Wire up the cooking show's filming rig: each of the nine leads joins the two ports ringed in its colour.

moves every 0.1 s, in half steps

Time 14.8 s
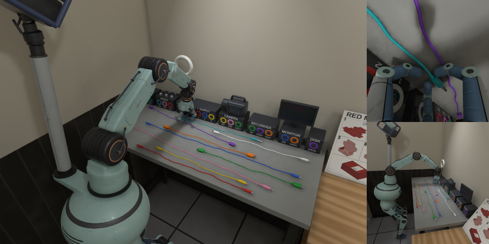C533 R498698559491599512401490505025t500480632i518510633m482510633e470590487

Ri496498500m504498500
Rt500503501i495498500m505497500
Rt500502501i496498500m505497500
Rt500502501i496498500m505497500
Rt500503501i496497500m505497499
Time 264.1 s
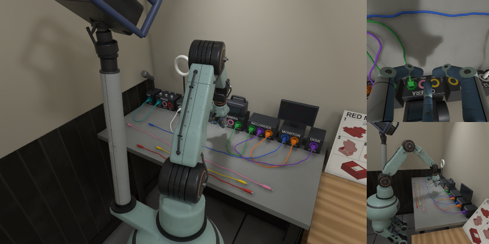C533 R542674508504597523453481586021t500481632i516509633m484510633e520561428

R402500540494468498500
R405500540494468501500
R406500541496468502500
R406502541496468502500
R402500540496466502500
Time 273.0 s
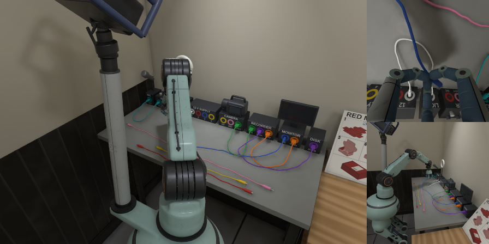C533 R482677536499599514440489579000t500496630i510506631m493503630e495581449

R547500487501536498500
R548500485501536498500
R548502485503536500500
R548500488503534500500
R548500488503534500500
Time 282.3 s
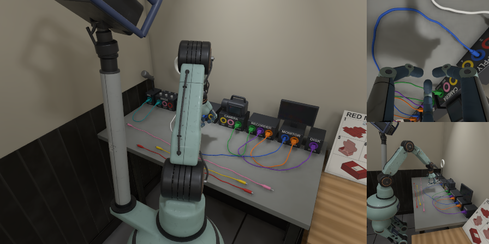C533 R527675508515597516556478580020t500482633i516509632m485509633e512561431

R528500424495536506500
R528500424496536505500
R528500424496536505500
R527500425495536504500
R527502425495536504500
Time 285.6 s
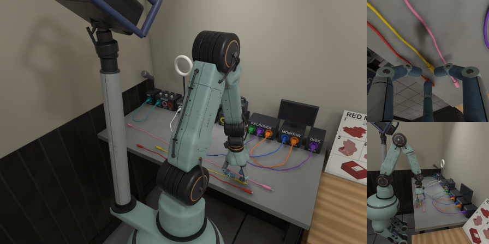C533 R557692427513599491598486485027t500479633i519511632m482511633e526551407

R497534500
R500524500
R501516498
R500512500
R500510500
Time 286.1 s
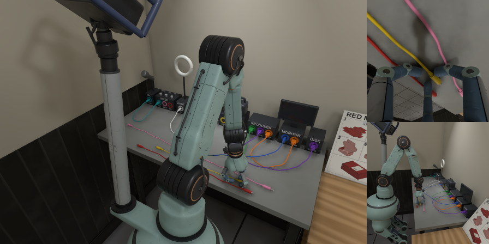C533 R556699427513599491598485485027t500479632i519511632m482511633e530555412

R502508501
Rt500498502
hold
Rt500497504
hold
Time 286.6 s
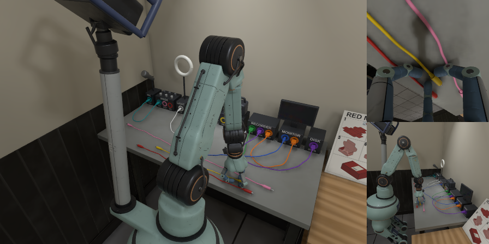C533 R556699427513599491598486485026t500480630i519511632m482511633e530555413

Rt500502504i496498501m504497500
Rt500502503i496498500
Rt500502502i496497500m504497500
Rt500502502i496497500m505498500
Ri496497500m505498500
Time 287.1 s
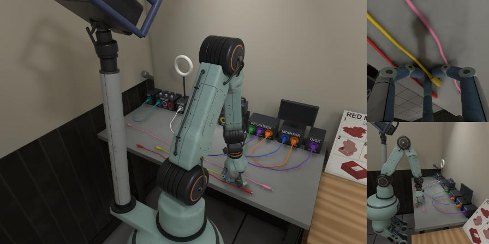C533 R556699427513599492598486485016t500484630i514508632m486508633e530555413

Rt500501502i496498500m505498500
R503504500500500500500t500502502i500501500m500500499
Rt500502502i501501500
Rt500502502
Rt500502502
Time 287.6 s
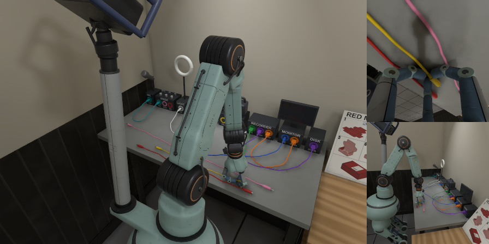C533 R556699427513599492598486485012t500488631i513508632m487507632e530555413

Rt500502502
Rt500502502
Rt500503502
hold
Rt500503501
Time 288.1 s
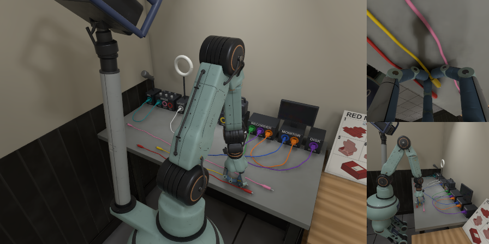C533 R556699427513599492598486485009t500493631i514508632m487507632e531555413

Rt500503501
Rt500503501
Rt500503501
Rt500503498i494496497m506497496
Rt500512490i481489485m519489485
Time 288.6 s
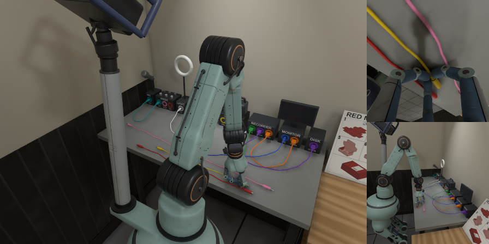C533 R556699427513599492598486485006t500497632i513509632m488507632e531555413

Rt500520481i472483472m527484472
Rt500520480i473483470m525486473
Rt500517485i477485477m522487478
Rt500515488i480486481m519489482
hold
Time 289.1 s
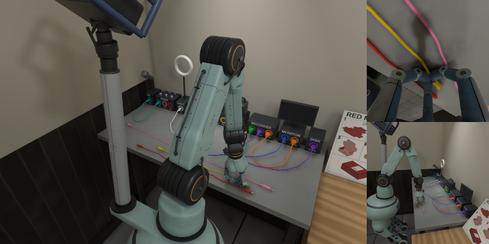C533 R556700427513599492598486485000t500498630i509508630m492505630e531555413

R500494500
R500486500i479486480m520488481
R500478500
R500468500t500516487
R500450500
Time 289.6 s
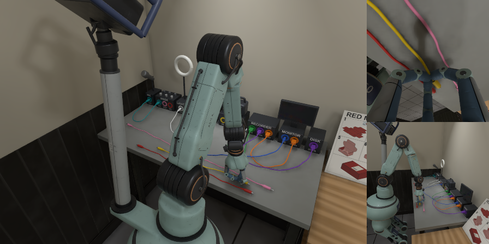C533 R556695428513599492598486485000t500498630i509508631m492504630e528552409

R500438500
R500436500t500516486i479485479
R500440500
R500458500t500518483i476484475m523487476
R500472500t500516486i479485479m520488480
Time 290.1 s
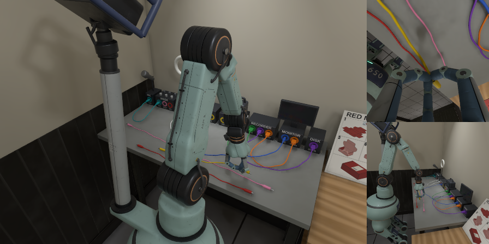C533 R556679427513599492598486485000t500499631i509508631m492505630e518545396

R500484500
R500492500
hold
hold
hold
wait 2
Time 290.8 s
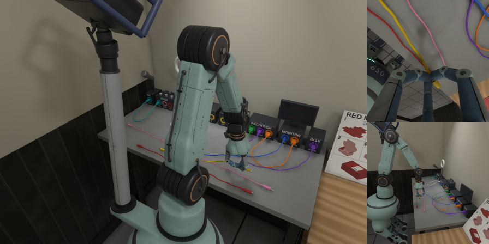C533 R556677427513599491598486485000t500499631i509508631m492505630e516544395

R498500506500496500500
R498500513500492500500
R495500524500486500500
R494500535502480501500
R490500547502472504500
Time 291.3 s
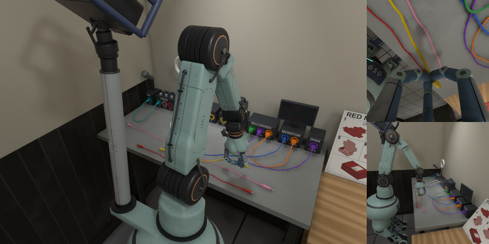C533 R555677433514599493599486496000t500499631i509508631m492505630e516545396

R487500555500466503500
R488502558502464501500
R489502559503466502500
R488500561503464502500
R488500561502464501500
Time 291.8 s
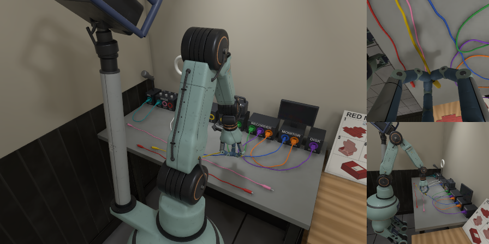C533 R552677449513599499595488528000t500499631i509508631m492505630e518547403

R488502558503464500500
R488500558503464500500
R488500558503466500500
R488500561503464500500
R489502559501464498500
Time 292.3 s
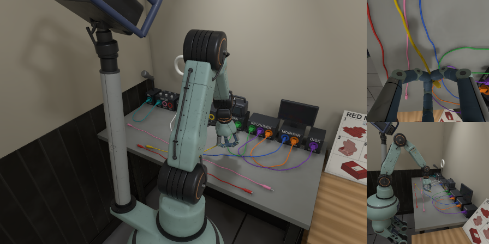C533 R549677465513599504580487558000t500499631i509508631m492505630e518550410

R488500558501464498500
R488500558501464498500
R488500561504464498500
R488502561504464498500
R488500558502466497500
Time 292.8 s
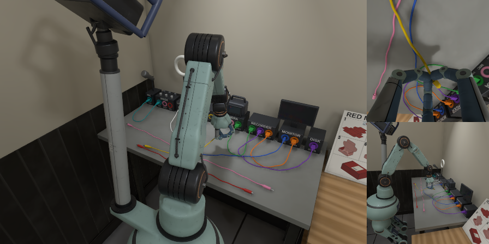C533 R545677482513599510556485582000t500499631i509508631m492505630e519554418

R488500558502466497500
R488502558502464497500
R489502559504464495500
R488500561502466494500
R489500559502466494500
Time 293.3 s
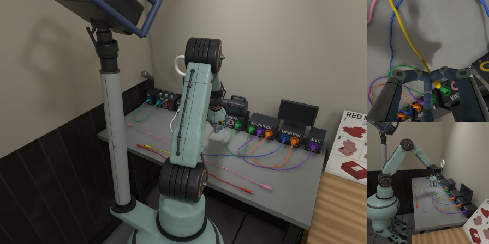C533 R542677498513598515525482595000t500499631i509508631m492505630e518559425

R491506557502466494500
R493518554502472497500
R498532550502478497500
R506542536502486497500
R510546524
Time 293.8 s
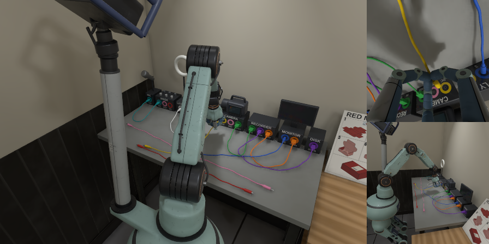C533 R541684512512597519501481598000t500499631i509508631m492505630e519567435

R509536514
R506526509
R504514505
R503506502
R502504501
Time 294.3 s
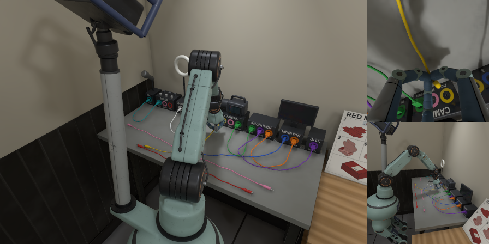C533 R542690515512597520501480598000t500499631i509508631m492505630e520572439

R500502500
hold
hold
hold
R504500508
R510498517
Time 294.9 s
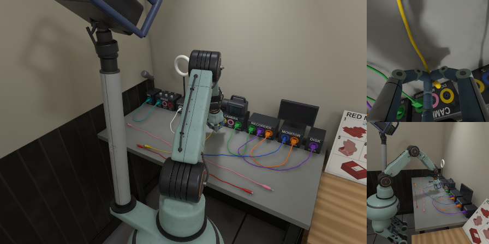C533 R543690515512597520501480598000t500499631i509508631m492505630e520572440

R516498526499500502500
R519498531
R519498531
R516498526500502500500
R512500518
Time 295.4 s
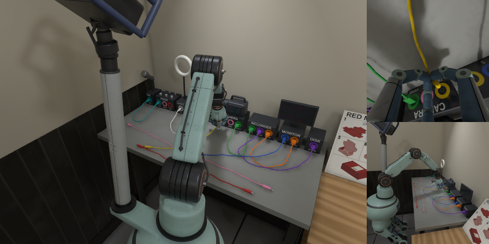C533 R547690523512598519502481598000t500499631i509508631m492505630e523577443

R508500513
R504500508
R504500505
R504502505
R505502504
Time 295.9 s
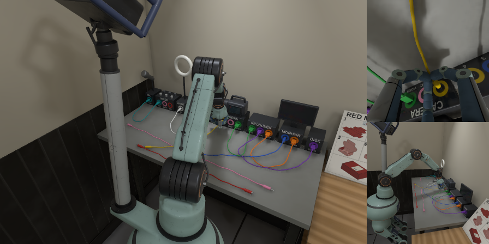C533 R549690525512598519502481598000t500499631i509508631m492505630e523579445

R505502504
R502500504
R501500506
hold
R502498504t500517485i477484477m522487478
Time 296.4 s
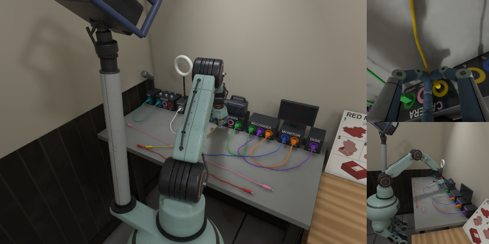C533 R549690526512598519502481598000t500499631i509508631m492504630e523580445

Rt500519482i475483473m524486474
Rt500521479i473482469m526485470
Rt500522478i472482467m527485468
hold
hold
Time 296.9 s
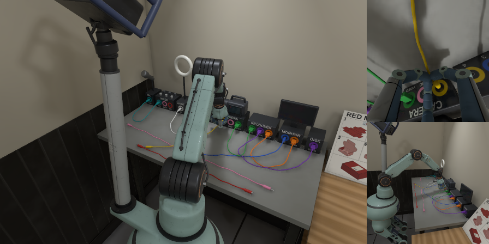C533 R549690526512597519502481598000t500499630i509508631m492504630e523580445

R503500502504500498500
R504500505509500494500
R504500508510500493500
R504498508510500493500
R506498509509500494500
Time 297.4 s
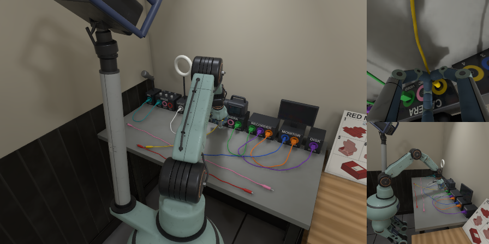C533 R550690527516595525501474597000t500499630i509508631m492504630e523578444

R506498512508500496500
R508498513507500497500
R507498510505500496500
R507498510505500496500
R508496513505500496500
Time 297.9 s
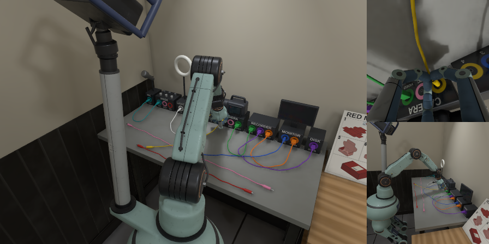C533 R550690528519594530500470595000t500498631i509507631m492504630e522578444

R508496516507502497500
hold
R509496514504500498500
hold
hold
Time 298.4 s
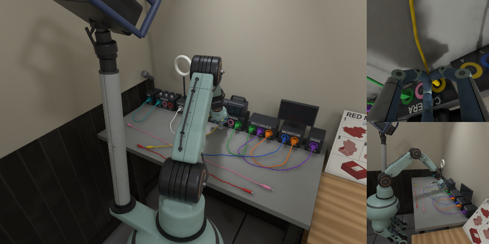C533 R550690528521592532499467594000t500498631i509507631m492503630e522577443

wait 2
R508496513
R507496510
R505496506
R502496504
R500496500
R498496496500500500500
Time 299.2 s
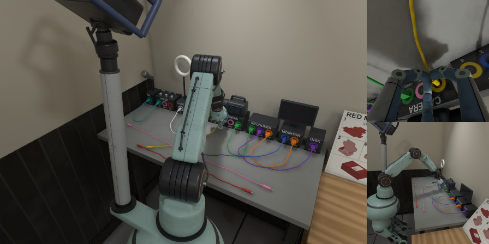C533 R550690528521592533499467594000t500498631i509507631m492504630e522576443

R496496495m527485468
R496498495i472482466
Rt500522478
Ri472481466
Ri473481467m527485469
Rt500520481i474482471m525485473
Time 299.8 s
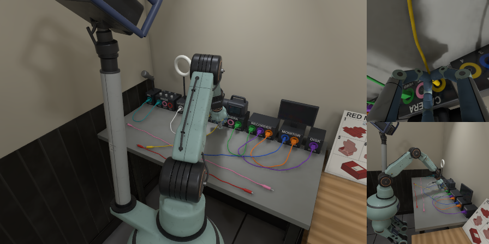C533 R550690527521592533499467594000t500499631i509508632m492504631e522576443

Rt500518483i476483474m523487476
Rt500516486i479485479m521488480
Rt500515488i481486482m519489483
Rt500513489i482487484m517490485
hold
Rt500507493i487490488m512493490
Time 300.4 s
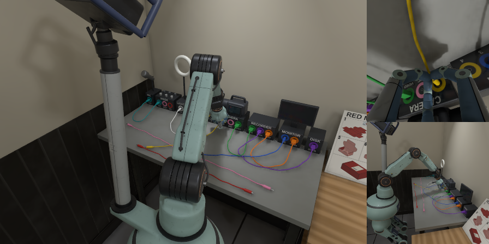C533 R550690527521592533499467594000t500499632i509508633m492504631e522576443

Rt500493498i498496496m501500497
Rt500484501i506501500m493504501
Rt500483501i506502500m492505502
Rt500485501i507502500m493505502
Rt500495500i504502500
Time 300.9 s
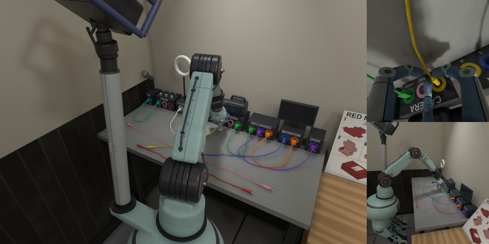C533 R550690527521592533499467594021t500480632i516509632m485509633e522576442

R500500500t500501500i501501500
Rt500502500
R498492496
R494480491
R489466485
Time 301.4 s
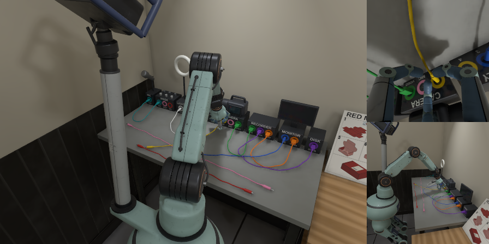C533 R549687526521592533499467594021t500481632i516510632m484509633e521574441

R483456476
R473446466498496499500
R462444458496490499500
R456462466491480499500
R455482477488470496500
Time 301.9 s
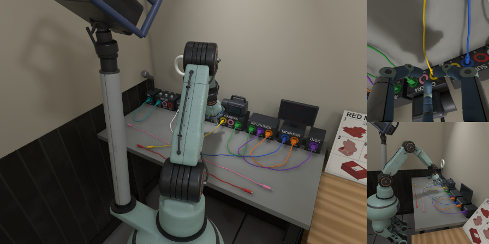C533 R540674516519593531488471595021t500481632i516510632m484509633e516563431

R455496487488466496500
R454498489488466496500
R455500487488466496500
R455500490488466496500
R457500488488466499500
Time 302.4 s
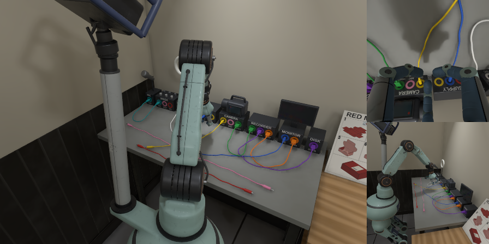C533 R527674513514596526457482588021t500481632i516510632m484509633e512561429

R455500490488466499500
R457500488490464497500
R457500488491464499500
R455500490490466500500
R455502490490466500500
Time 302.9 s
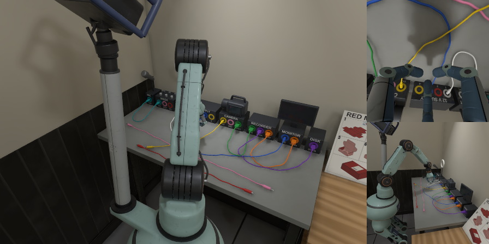C533 R515674510507598520430491571021t500481632i516510632m484509633e509560429

R455502490493464500500
R457500488493464500500
R455500487492466501500
R455500487492466501500
R457500488493464503500
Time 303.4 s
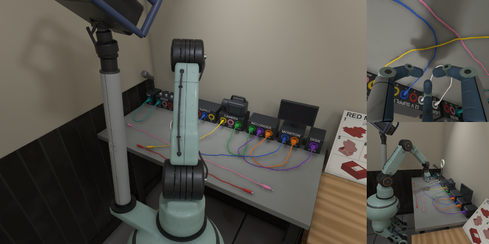C533 R502674506501599514410495544021t500481632i516510632m484509633e506559429

R457500488493464503500
R455502490495464504500
R455502490496464502500
R458500490496466502500
R457500488495464504500
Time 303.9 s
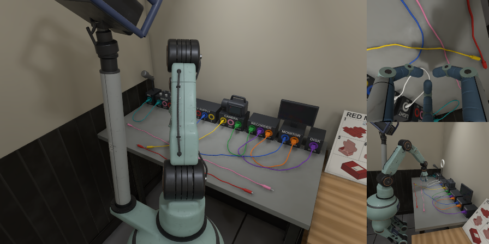C533 R490675503495599509401494511021t500481632i516510632m484509633e502559429

R457500488495464504500
R454500489496464505500
R455500490498466506500
R455500490498464506500
R457500488496464505500
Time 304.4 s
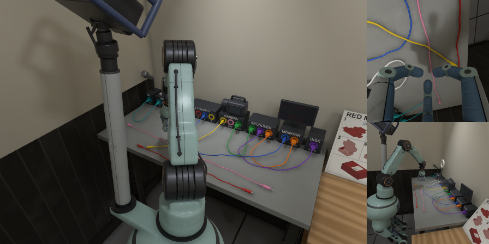C533 R477675499489599503403490477021t500481632i516510632m484509633e499560430

R454502489498466506500
R445508487498466506500
R438514483498468506500
R436520483499480504500
R445524485500492503500
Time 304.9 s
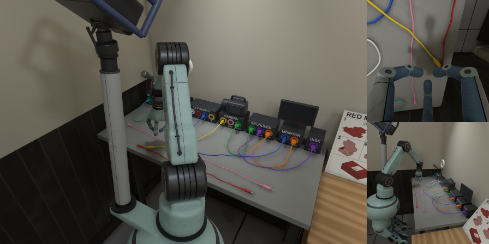C533 R461678495485599499413486453021t500481632i516510632m484509633e493562432

R457522488
R473514493
R485506497
R494504498
hold
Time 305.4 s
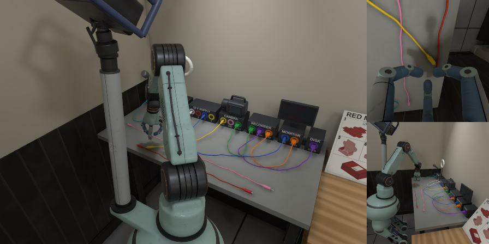C533 R456681494484599499413485453021t500481632i516510632m484509633e490563433

R498500499
hold
R500500500
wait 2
R500510500t500497500i502501500m497502500
R501522498
R502538497501500498500i502501500
